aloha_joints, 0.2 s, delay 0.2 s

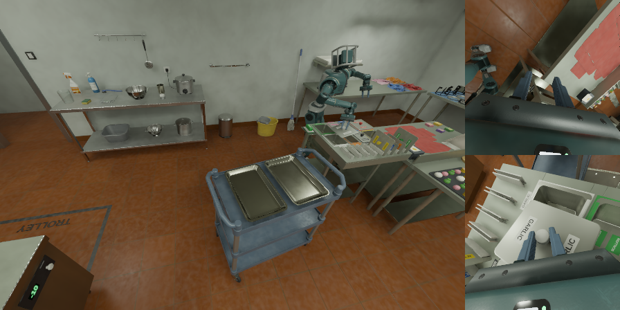R joints 82 87 -96 128 -134 99 136, 344 -485 1013, 13 -62 -77, -99 0 -17, 27. L joints 58 85 -51 138 79 -80 -48, 366 296 1074, 36 -7 -93, 91 -18 37, 42. Torso joints 469. Base. Camera 424 -2271 1882, -46 61 -64, 78 62 3
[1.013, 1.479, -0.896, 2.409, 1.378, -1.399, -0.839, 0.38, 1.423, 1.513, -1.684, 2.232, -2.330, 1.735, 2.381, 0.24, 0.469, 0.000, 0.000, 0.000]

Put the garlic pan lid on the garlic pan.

[0.972, 1.477, -0.860, 2.409, 1.372, -1.398, -0.840, 0.38, 1.442, 1.395, -1.903, 2.301, -2.402, 1.957, 2.506, 0.00, 0.470, 0.000, 0.000, 0.000]
